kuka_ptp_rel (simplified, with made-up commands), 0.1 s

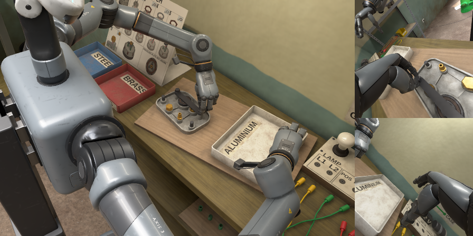R joints -16 85 -2 113 -57 11 129, 541 -288 196, 49 19 -85, 73 45 52, 96, tips 17 -13 122, 29 106 123, 6 107 125, -18 107 121. L joints 68 53 -84 78 -53 59 97, 527 65 69, -1 1 -100, 25 97 1, 2, tips 16 -36 123, 25 -62 125, 6 -47 121, -14 -43 56. Torso joints 766. Camera -61 -655 969, 39 58 -72, 84 -54 2

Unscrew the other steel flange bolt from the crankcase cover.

R: PTP_REL {A1 0.19, A2 -0.15, A3 -0.16, A4 -0.15, A5 0.02, A6 0.12, A7 -0.12}
L: PTP_REL {A1 2.38, A2 2.84, A3 -3.78, A4 4.63, A5 -3.12, A6 -8.47, A7 12.92}
L: GRIP(0.0)
